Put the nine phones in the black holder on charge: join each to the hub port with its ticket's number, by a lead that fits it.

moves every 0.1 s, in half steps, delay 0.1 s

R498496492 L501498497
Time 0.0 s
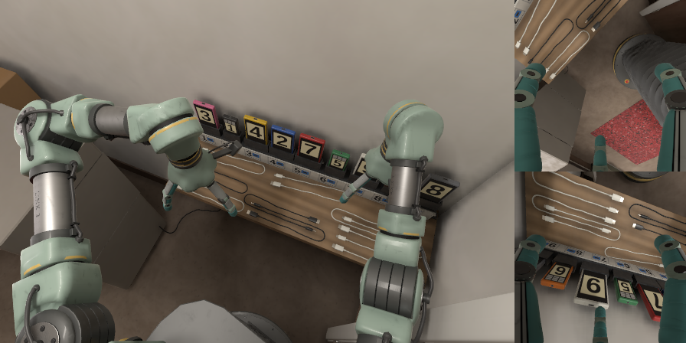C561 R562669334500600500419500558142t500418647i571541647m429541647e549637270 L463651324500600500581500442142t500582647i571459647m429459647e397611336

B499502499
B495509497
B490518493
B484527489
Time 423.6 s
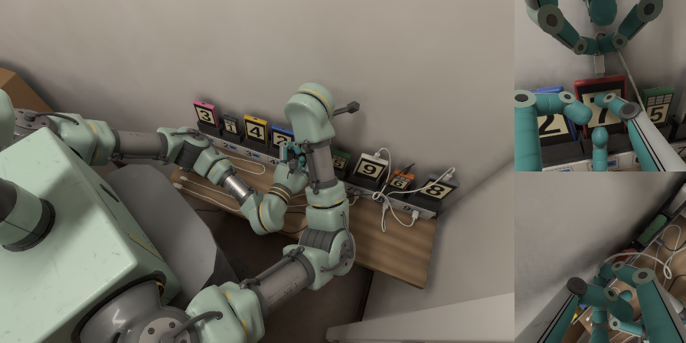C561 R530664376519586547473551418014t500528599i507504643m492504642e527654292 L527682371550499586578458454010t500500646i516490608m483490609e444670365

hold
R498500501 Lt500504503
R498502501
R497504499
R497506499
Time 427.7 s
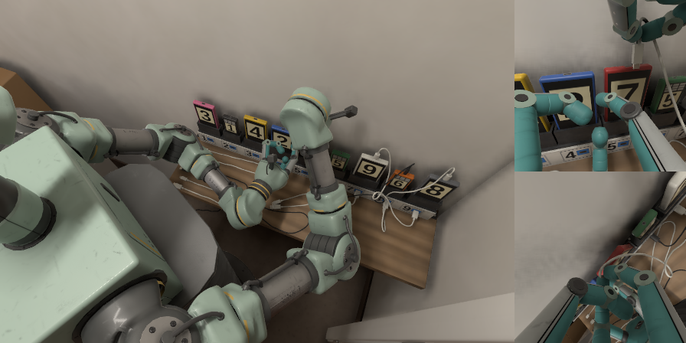C561 R528662372520586547472551419019t500528601i506510644m491509644e529654290 L511684373556511582575451456010t500501647i516490608m483490609e427675375

L441506515486506498500
L466502508493504499500
hold
hold
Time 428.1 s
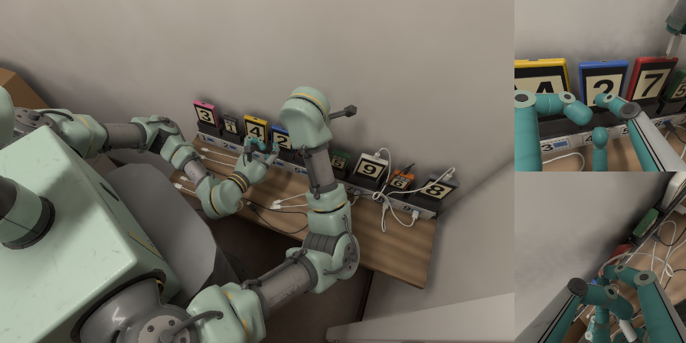C561 R528662372520586547471551419019t500528601i506510644m491509644e529654289 L502686375559517579573446457010t500500647i516490608m483490609e419675380

hold
hold
hold
hold
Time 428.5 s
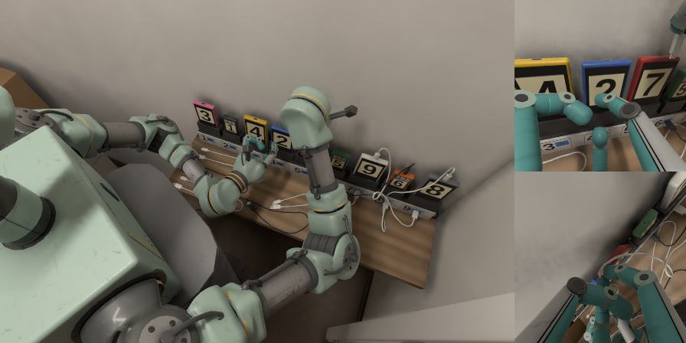C561 R528662372520586547471551419019t500528601i506510644m491509644e529654289 L502686375559517579573446457010t500500647i516490608m483490609e419675380

R498496496
Re495506503
Le507494505
hold
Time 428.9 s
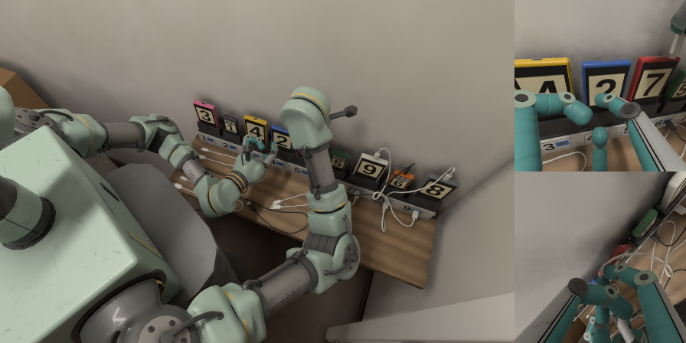C561 R529662372520586547471551419019t500528601i506510644m491509644e528654290 L502686375559517579573446457010t500500647i516490608m483490609e419675380

hold
hold
hold
hold
R501496502504498500500 L505496496502498499500
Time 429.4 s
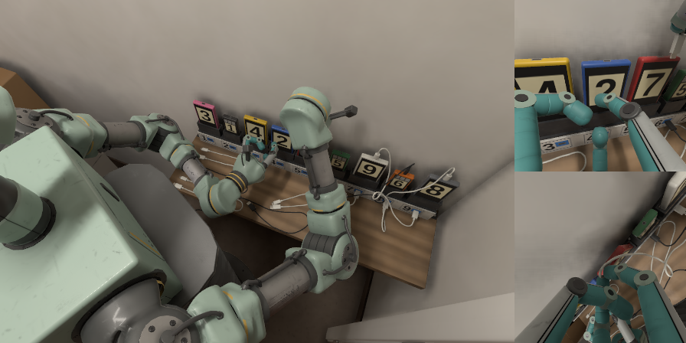C561 R528662372520586547471551419019t500528601i506510644m491509644e528654290 L502686375559517579573446457010t500500647i516490608m483490609e420675380

R503494505506494499500 L514494493504498500500
R507492514511490499500 L531492487509496500500
R510492520514486498500 L548490484512494503500
R509496518514486498500 L563488479516492501500
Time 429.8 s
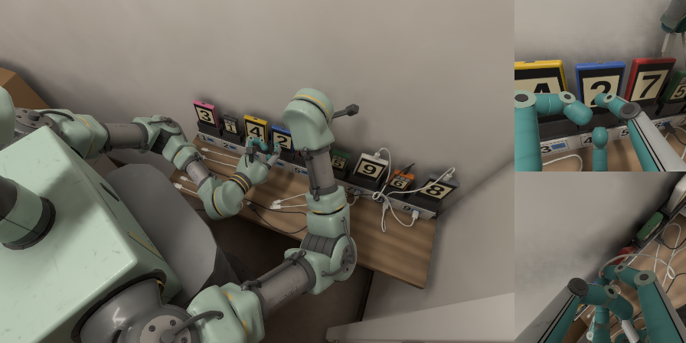C561 R529662374518583552475555420019t500528601i506510644m491509644e527656289 L506685374558514581574448456010t500500647i516490608m483490609e424675377

R507498514511490499500 L573486476519490502500
R502500508506494499500 L577484476521490501500
R499502503 L575484477521490501500
L565486482517492503500
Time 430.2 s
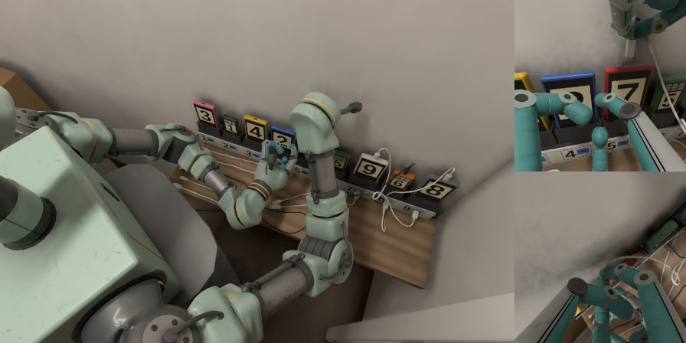C561 R531662376516581557479559422019t500528601i506510644m491509644e526658288 L518683371553505585577454455010t500500647i516490608m483490609e436674369

L552488488514494502500
L534492497
L520494506504498500500
L511496510
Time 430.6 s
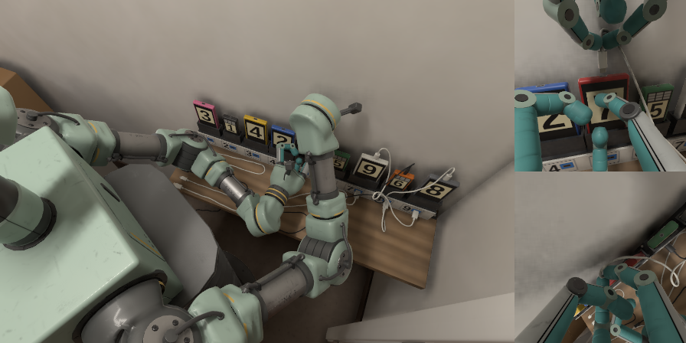C561 R531662376516581557479559422019t500528601i506510644m491509644e526658288 L525682370550500587578458455010t500500647i516490608m483490609e443672364

L506496513
hold
L501498506
hold
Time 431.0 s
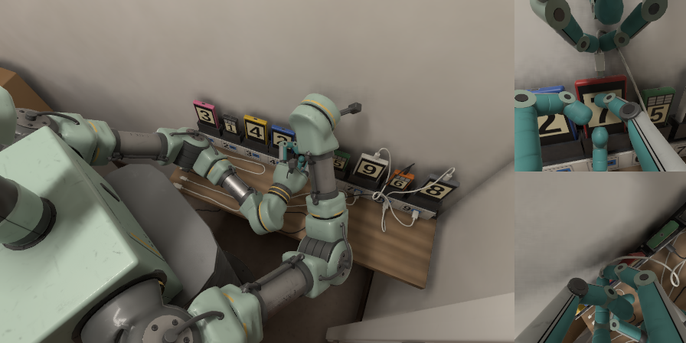C561 R530662376516581557479559422019t500528601i506510644m491509644e526658288 L526682371550500587578458455010t500499646i516490608m483490609e444671365

hold
Lt500501501
hold
Lt500502502
hold
Lt500503502
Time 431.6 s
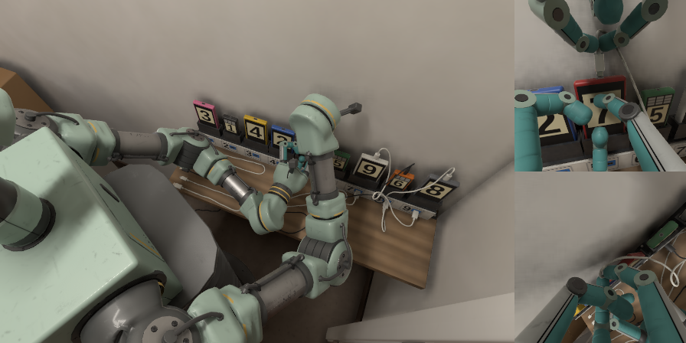C561 R531662376516581557479559422019t500528601i506510644m491509644e526658288 L526682371550500587578458455011t500498646i516490608m483490609e444671364

hold
R496498502
Lt500504502
R496498502
hold
Lt500504502
Lt500505502
Lt500505503
R498498501
R498500501
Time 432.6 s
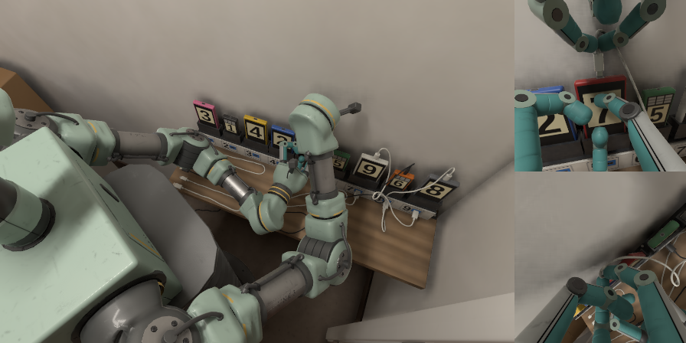C561 R530662376516581557479559422019t500528601i506510644m491509644e526658288 L526682371550500587578458455010t500499646i516490608m483490609e444671364

L499498507
R498500501
hold
hold
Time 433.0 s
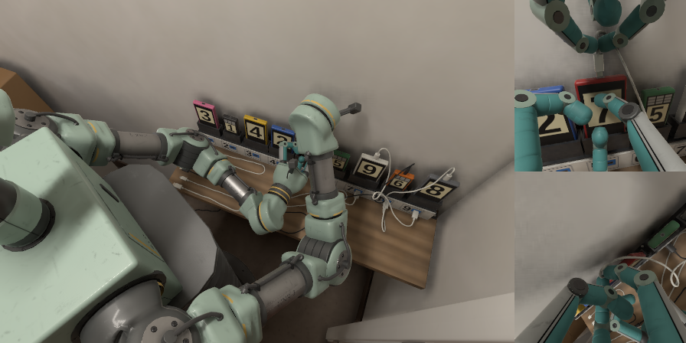C561 R531663377516581557479559422019t500528601i506510644m491509644e526658288 L526682371550500586578458455010t500499647i516490608m483490609e444671365

Lt500505503
hold
R498500501
R500500500
hold
Lt500505502
hold
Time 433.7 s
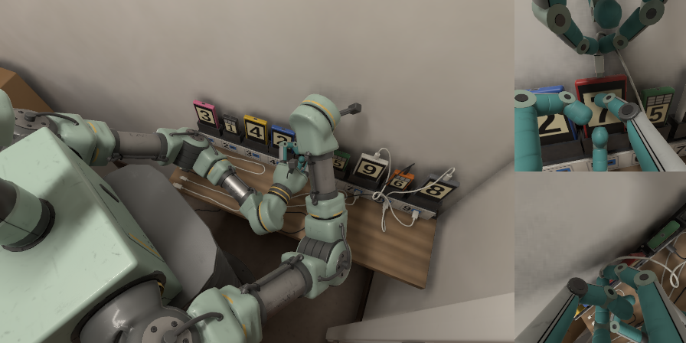C561 R531663377516581557479559422019t500528601i506510644m491509644e526658288 L526682371550500587578458455010t500500647i516490608m483490609e444671365

hold
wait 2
R497500499 Lt500504502
R497502499
R497504499
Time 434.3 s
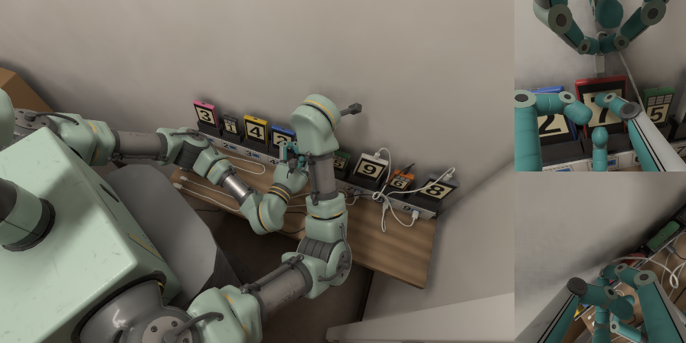C561 R531663376516581557479559422019t500528601i506510644m491509644e526659288 L526682371550500587578458455010t500500646i516490608m483490609e444671365

R497506499
R496508500
R496512500
R495514498
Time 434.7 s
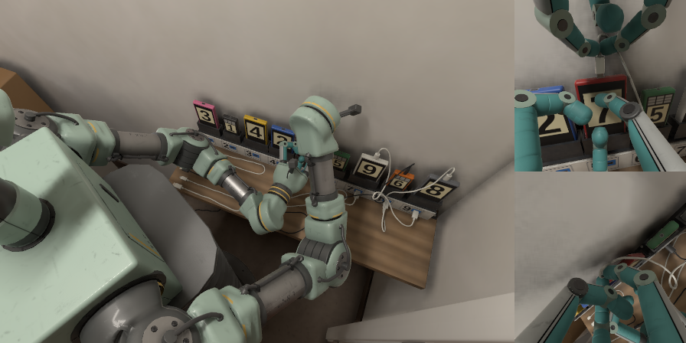C561 R531664376516580557479559422018t500528601i506509644m491508643e525659288 L526682371550500587578458455010t500500646i516490608m483490609e444671365

R496516497
R496516497t500499498i491502497m510503496e489514496 Lt500503503
R497516499i491505498m510505497
Rt500500499i492506498m509507498
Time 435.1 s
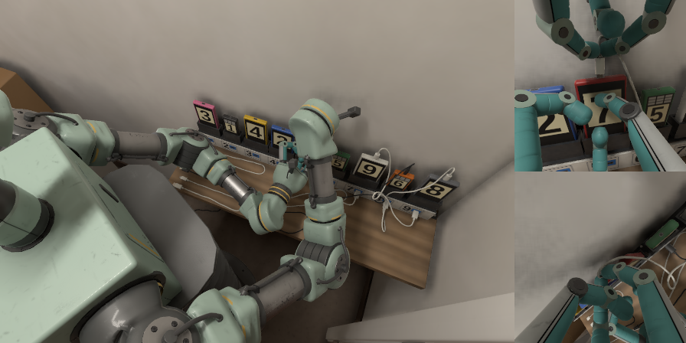C561 R531665376516580557479560423015t500527599i506507643m491506642e525660287 L526682371550500586578458455010t500499647i516490608m483490609e444671365

R496514502i492507498
Rt500501501i492507499
Rt500501501 Lt500505502
hold
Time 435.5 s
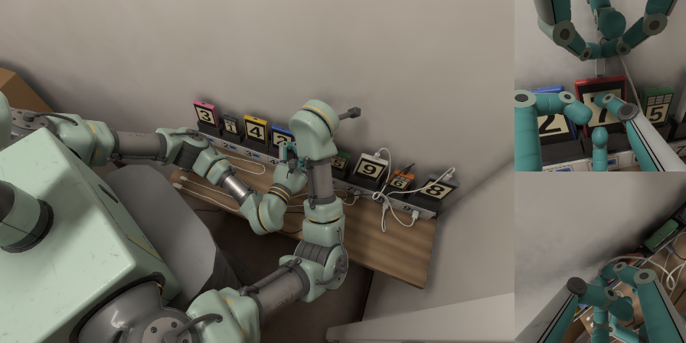C561 R531665376516580558479560423016t500528600i507507643m492506642e524661287 L526682371550500587578458455010t500499647i516490608m483490609e444671365

hold
R494516501 Lt500505502
R494518501
R496520500
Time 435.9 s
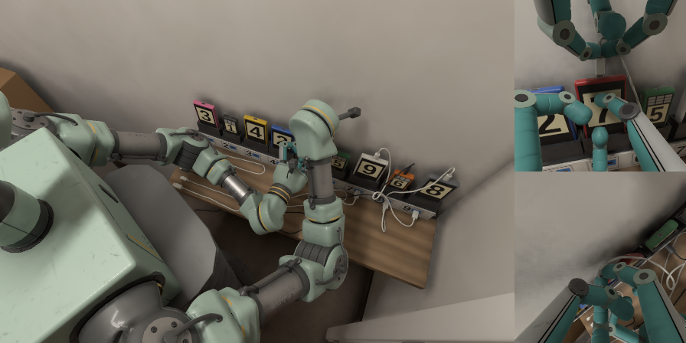C561 R531665376517580558479560423016t500529600i507507643m492506642e524661287 L526682371550500587578458455010t500500647i516490608m483490609e444671365

R496522500
hold
hold
hold
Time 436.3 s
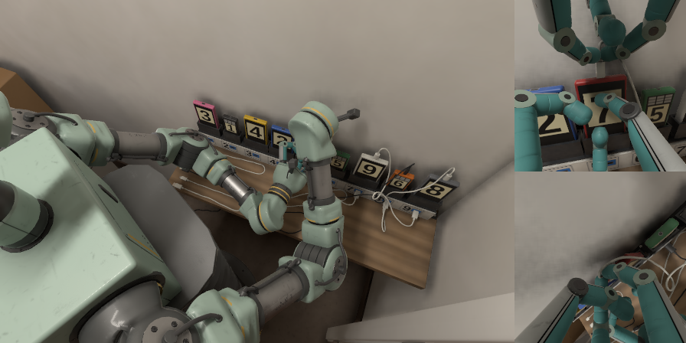C561 R531666376516580558479560423017t500529600i506507643m491507643e524661287 L526682371550500587578458455010t500500647i516490608m483490609e444671365

R496518500
R496520500
R496524500
R496526500
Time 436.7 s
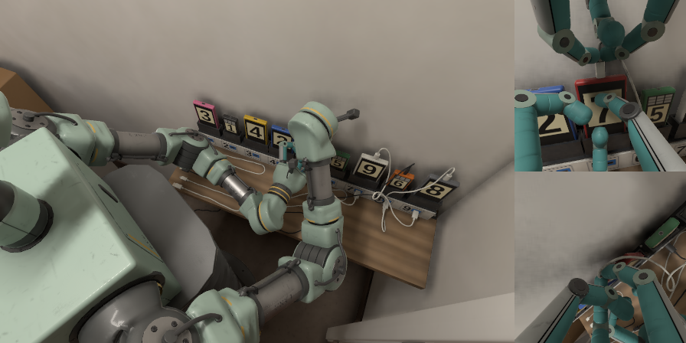C561 R530666376516580558479560423016t500528601i506506643m491506642e524662286 L526682371550500587578458455010t500500647i516490608m483490609e444671365

R497526499t500499498
Ri494507499
R498518501t500499499i494507500m509508499
R499510503 Lt500504502
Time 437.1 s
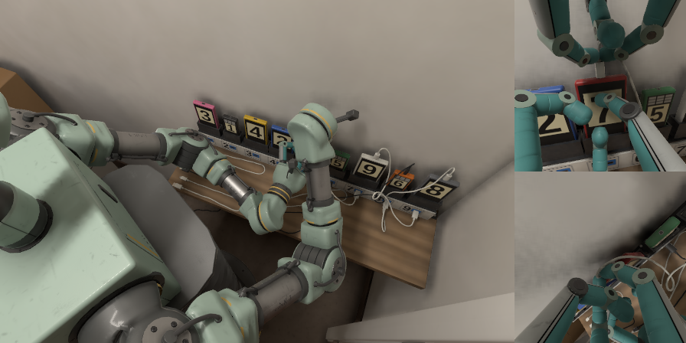C561 R530667376516580558480560423014t500528599i506504642m491504642e524662286 L526682371550500587578458455010t500500647i516490608m483490609e444671365

R500500504t500500501m509508499
R500494504
R500490504
R500492504t500501502
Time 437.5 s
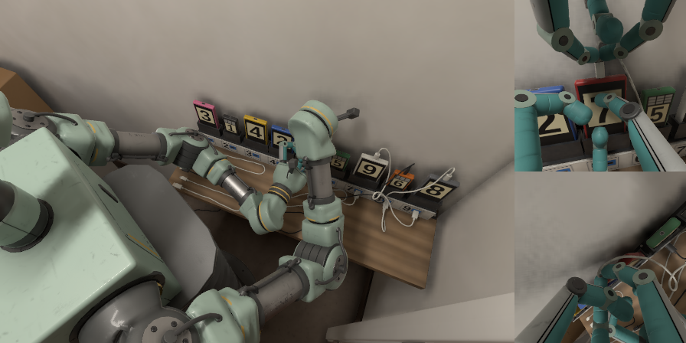C561 R530666376516580557479559422017t500528600i507508644m491507643e525661287 L526682371550500586578458455010t500500646i516490608m483490609e444671365

R499494503i493503498m510504497 Lt500504503
Rt500500498
Ri492501497m511502496
Rt500499498i492501497
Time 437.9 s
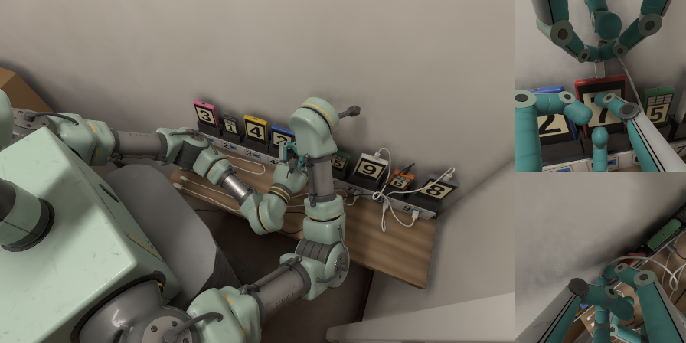C561 R530665377516581557479559422019t500528599i507510645m491510644e525660288 L526682371550500586578458455010t500500647i516490608m483490609e444671365

Ri491502497m511502496
hold
Rt500500501i506503499m494503499
hold
Rt500500502
Rt500501503i508503501m492503501
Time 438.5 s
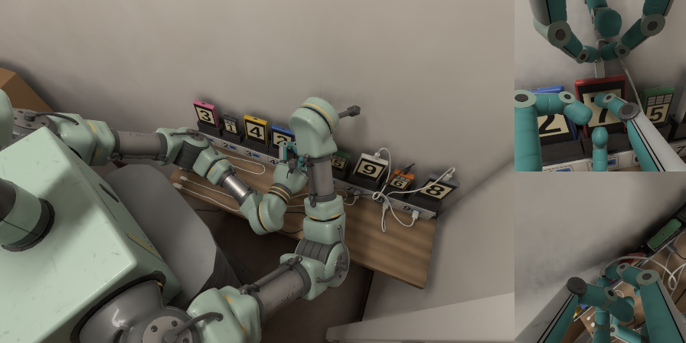C561 R531665377516581557479559422025t500528599i511513644m487512643e525660288 L526682371550500586578458455010t500500647i516490608m483490609e444671364

Rt500500501i507500502m495500502
Rt500500498i505498502m497498502
hold
Ri501498501m500498501
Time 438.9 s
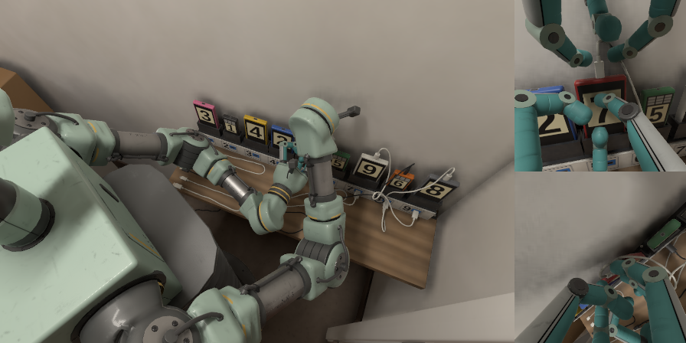C561 R531665377516581557479559422032t500528600i518513646m482512645e525660288 L526682371550500587578458455010t500500647i516490608m483490609e444671364

hold
Lt500505502
Rt500500501i500499500
hold
Rt500500502
Rt500500502
Rt500500502
L497498504
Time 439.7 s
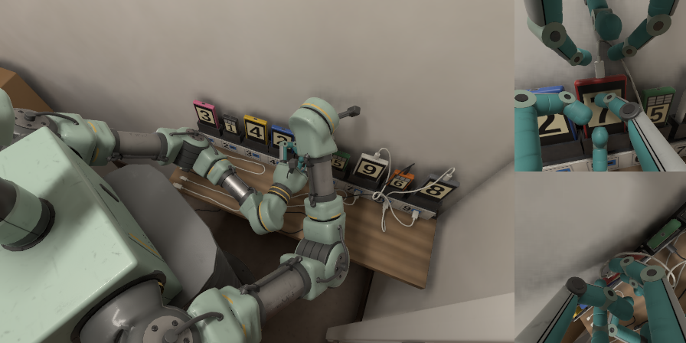C561 R531665377516581557479559422031t500528602i518511646m482511646e525660288 L526682371550500587578458455010t500500646i516490608m483490609e444671365

L496498502t500505503
L494498496
L489498487
L483498475t500503502
L475498463498502501500t500499500
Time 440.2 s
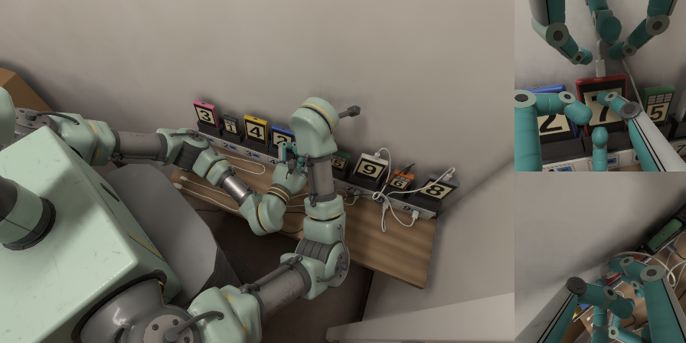C561 R531665377516581557479559422031t500528602i518511646m482511646e525660288 L525682369550500587579458455013t500504649i516490608m483490609e443672364

R496496495 L464502457490506503500t500496498
R494494492502500499500 L457510461482512504500e469516510
R490490485507500497500 L449516472473516509500
R489488477515500495500e491528473 L446524480468522511500t500499499
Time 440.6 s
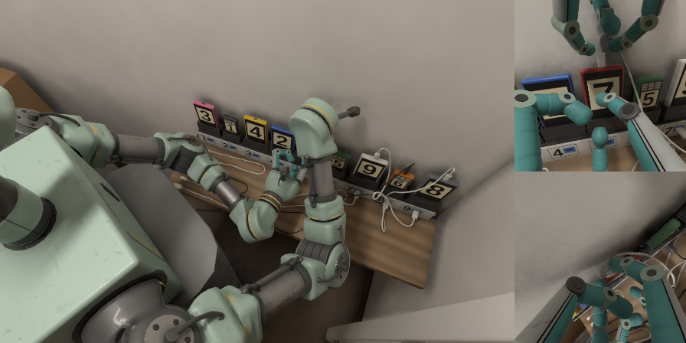C561 R530665376516580558480560423031t500528602i518511646m482511646e525660287 L519684363554508583577456454010t500501647i516490608m483490609e438675364

R485486469524500491500 L444526485463524511500
R481488465531502490500 L444528485461526512500
R479494466529508495500 L444528485460526513500
R475502467522516505500 L445528487460526513500
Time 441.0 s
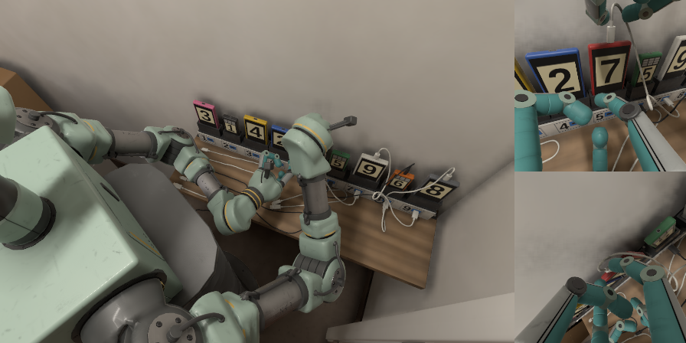C561 R528663371521570568482571432031t500528602i518511646m482511646e522668279 L511689360564529571574451454010t500500647i516490608m483490609e429676372

R475514472510522517500 L443528488457526512500
R473524475502528528500 L444528489459526511500
R473530477496530533500e464526508 L444530489460526513500
R473532477493532537500 L446530489460526513500
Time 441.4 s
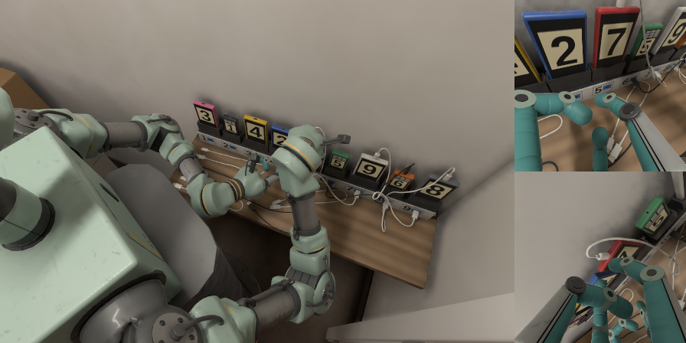C561 R524667367522570568464571439031t500528602i518511646m482511646e517673277 L502695358571548552571445455010t500500647i516490608m483490609e419673383

R473532475493532537500 L446528489460526513500
R473532475493532537500 L446528489458526514500
R473532475493534537500 L446528489458526514500
R473532477491534537500 L446530489458526514500
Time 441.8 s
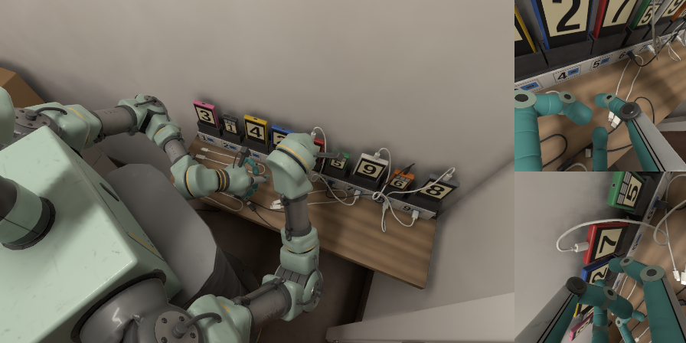C561 R520673363518576562440558445031t500528602i518511646m482511646e512677278 L494701356572563529568440458010t500500647i516490608m483490609e409665394

R473532477491534537500 L447530488459526511500
R473534477492532539500e470518501 L447530488459526511500
R473534475494532538500 L447532488460528513500
R474534475494532538500 L447530488458528514500
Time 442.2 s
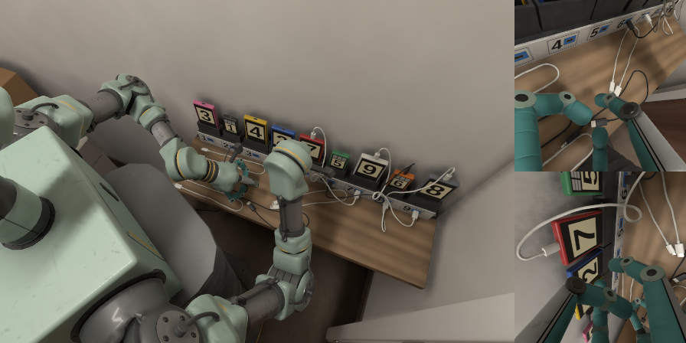C561 R516678360512582556420541456031t500528602i518511646m482511646e507680278 L485706353570571503567436462010t500500647i516490608m483490609e398655403

R474534475493532537500 L450530489460526513500
R474534475493532537500 L455526489461524512500
R474534475493532537500 L464520491469518509500
R476534474493534537500e481516487 L473514491476514505500
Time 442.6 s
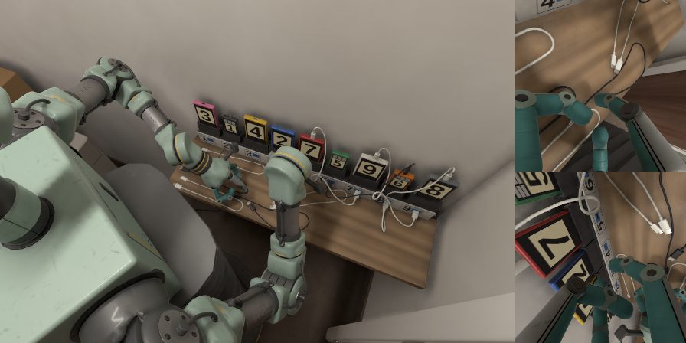C561 R511685356504586551407522471031t500528602i518511646m482511646e504683275 L478711351564574478567433467010t500500647i516490608m483490609e391647408

R476534474492534539500e480516485 L483508493
R474534475492532539500
R475534476494532538500
R476534474493532537500
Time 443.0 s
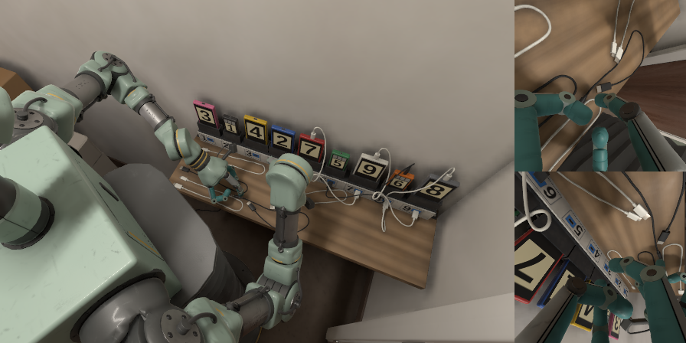C561 R507691352494588548401500489031t500528602i518511646m482511646e501685272 L476713351562573472566432469010t500500647i516490608m483490609e389645409

R476534474493532537500
R476534474493532537500
R476534474494534538500e471518476
R476534474494534538500e466520476
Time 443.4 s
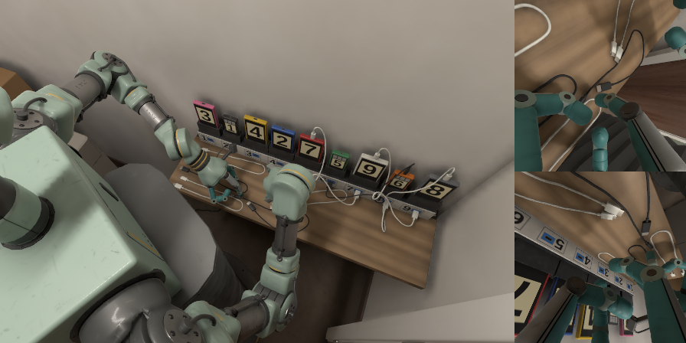C561 R503697348485587546402479507031t500528602i518511646m482511646e498688268 L476713351562573472566432469010t500500647i516490608m483490609e389645409

R474534475494532538500e464520475
R474534475493532537500e465518474
R474534475493532537500e465518473
R474536475493532537500e462518472
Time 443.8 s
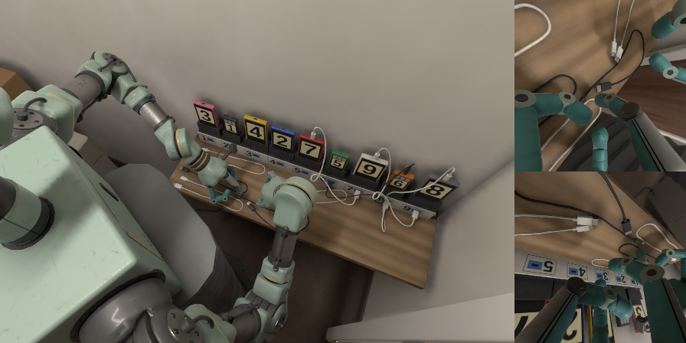C561 R499702345475585547412460526031t500528602i518511646m482511646e492692263 L476713350562573472566432469010t500500647i516490608m483490609e389645409

R474536475494532538500e459516471
R474536475494532538500e457516472
R476536474494532538500e455514471
R476536474493532537500e453514472
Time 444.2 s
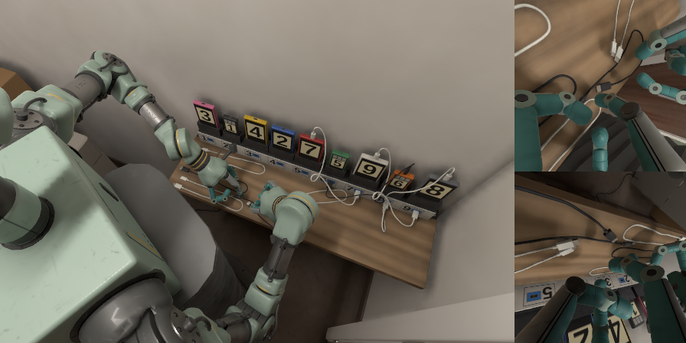C561 R494708341466580549429444542031t500528602i518511646m482511646e485695258 L476713350562573472566432469010t500500647i516490608m483490609e389645409

R476534474493532537500e454512473
R477532476494530534500e455510475
R481526480495524527500e462508481
R487518486496518520500
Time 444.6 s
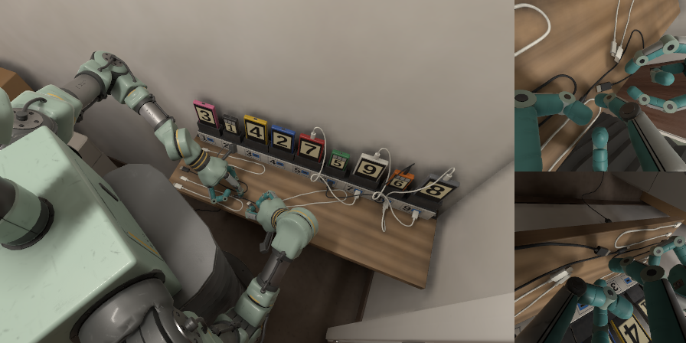C561 R490714337459575553449434555031t500528602i518511646m482511646e477696253 L476713350562573472566432469010t500500647i516490608m483490609e389645409

R493510490
hold
R498500496499502503500
hold
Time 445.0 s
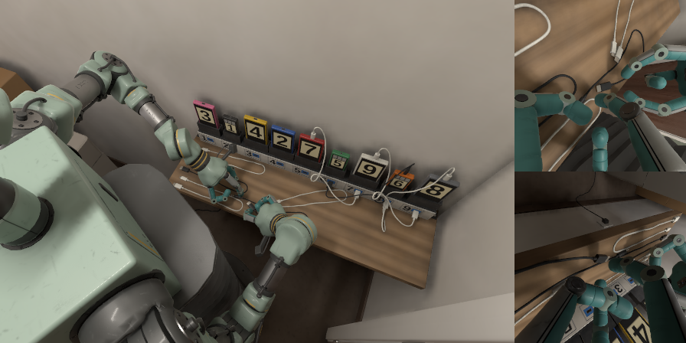C561 R490715337458573554455432558031t500528602i518511646m482511646e475697252 L476713350562573472566432469010t500500647i516490608m483490609e389645409

hold
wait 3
R502498495
hold
hold
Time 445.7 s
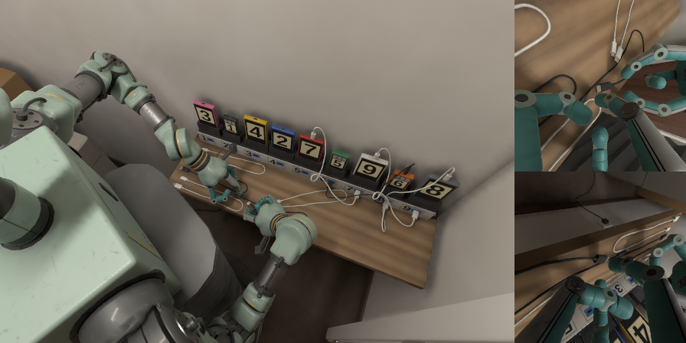C561 R490715336458573553455432558031t500528602i518511646m482511646e475697252 L476713350562573472566432469010t500500647i516490608m483490609e389645409

hold
R499502498 L504500494
R498510501 L509506491
R495520504 L517514485499502503500
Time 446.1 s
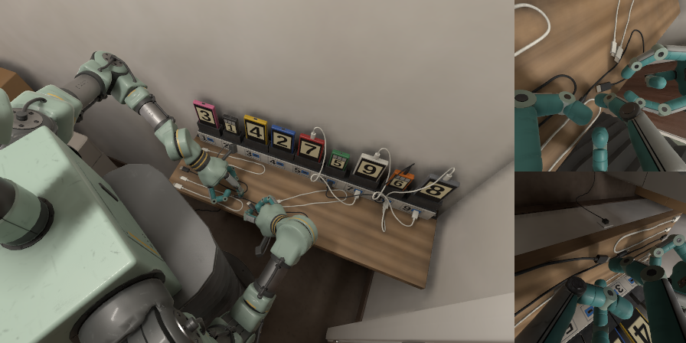C561 R490716336458573553455432558031t500528602i518511646m482511646e475697252 L476713350562573472566432469010t500500647i516490608m483490609e390645409

R495526504502500499500 L523522482
R495526503 L523526482
R496522502e493502499 L519526484
R497514499e504500494 L511522490
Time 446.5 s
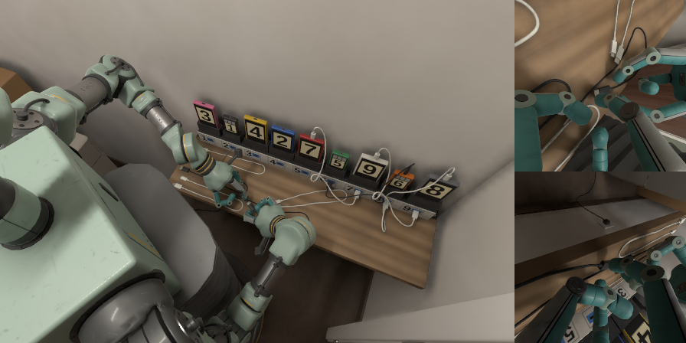C561 R489720337458573554455432558031t500528602i518511646m482511646e472697252 L480717348561574471567432469010t500500647i516490608m483490609e394648408

R499510498e513500489 L505518496
Re512498492 L499512498
L496508500
L496506502
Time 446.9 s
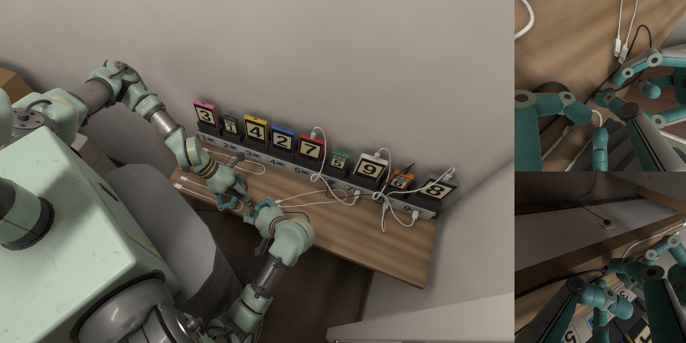C561 R489722337458573554455432558031t500528602i518511646m482511646e473697251 L480720347561574471567432469010t500500647i516490608m483490609e395650407

hold
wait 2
Lt500499500
hold
hold
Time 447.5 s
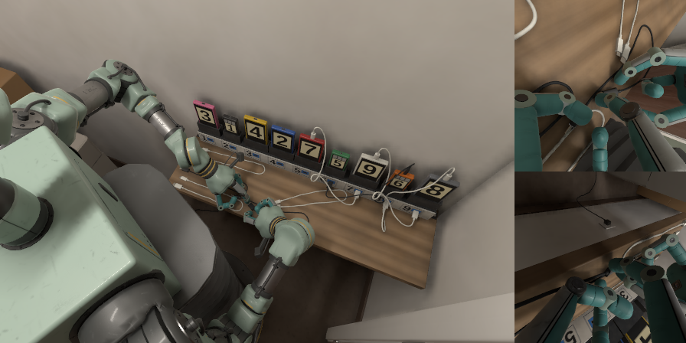C561 R489722337458573554455432558031t500528602i518511646m482511646e474697251 L480720348561573471566432469010t500501647i516490608m483490609e394650407

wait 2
Ri494496500m506496500 Lt500498499
Ri488493494m512493494
Ri488493494m512493494
Ri488493493m512493493
Ri489494492m511494493
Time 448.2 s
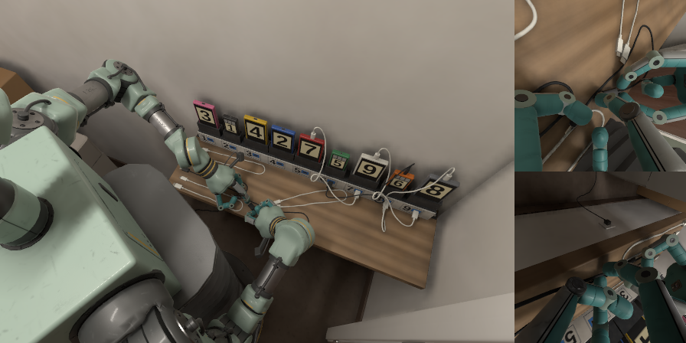C561 R489722337458573554455432558015t500528602i508504642m492505642e474697251 L480720348561573471566432469010t500500647i516490608m483490609e394650407

Ri489494492m511494493
Rt500500499i488495492m511495493
Ri487497492m511496493
Ri486500492m512497493
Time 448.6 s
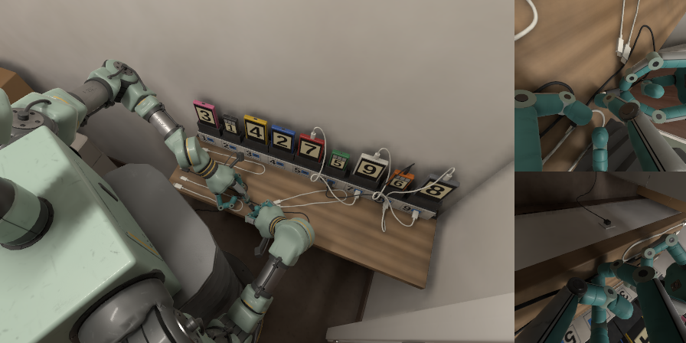C561 R489722337458573554455432558012t500528602i508500640m493500640e474697251 L480721348561574471567432469010t500499646i516490608m483490609e394650407

Lt500501500
Rt500500501i486500492
Rm514500492
Rt500500498m515502492
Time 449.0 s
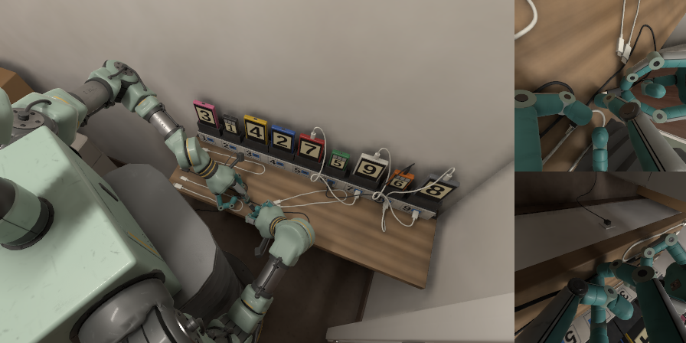C561 R489722337458573554455432558012t500528602i508500640m493500640e474697250 L480721348561574471567432469010t500500646i516490608m483490609e394650407

hold
Rm515502492 L497496499
Rm515501491 L496494500
R499496498 L490486503
